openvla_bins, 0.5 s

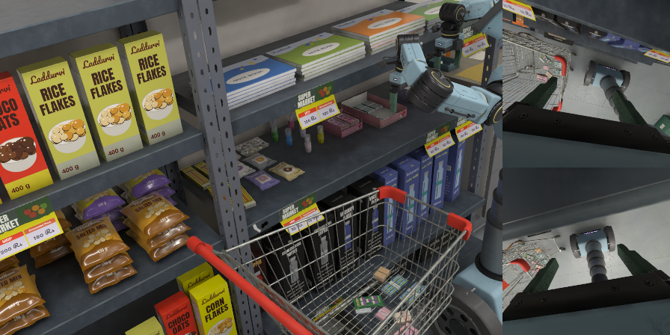R 761 -390 1911, 12 85 52, 82 -38 44, 110. L 531 -224 1714, 11 85 52, 78 -39 48, 103. Camera 1915, -12 -85 -51

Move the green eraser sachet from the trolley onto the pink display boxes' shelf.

144 132 106 128 128 128 255 112 185 115 129 100 118 213
